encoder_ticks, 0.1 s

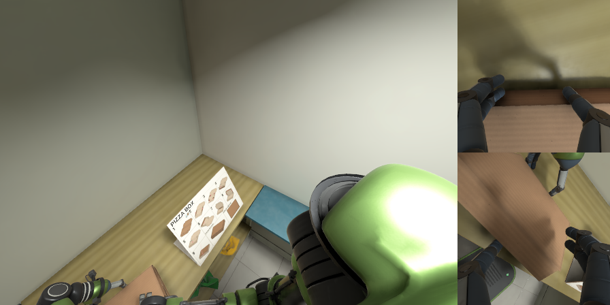R joints -63 -2 103 16 -80 77, 315 181 997, 55 20 -81, 79 -43 44, 101, tips 0 -59 146, 12 58 146, -12 58 147. L joints 22 8 76 38 -97 72, 484 311 898, 0 0 -100, 6 -100 1, 94, tips 0 56 146, 12 -54 147, -12 -55 146. Torso joints 818. Base. Head -33 41. Camera 103 -44 1832, 63 -41 -66, -54 -84 0
1331,2022,3218,2228,1136,2926,101,0,-59,146,12,58,146,-12,58,147,2300,2144,2909,2483,944,2864,94,0,56,146,12,-54,147,-12,-55,146,818,0,0,2048,1676,2519

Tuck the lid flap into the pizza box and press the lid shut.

1425,2088,3197,2395,958,2945,100,0,-59,146,12,58,147,-12,58,147,2299,2145,2908,2482,944,2862,94,0,56,145,12,-55,147,-12,-54,147,818,0,0,2048,1676,2519
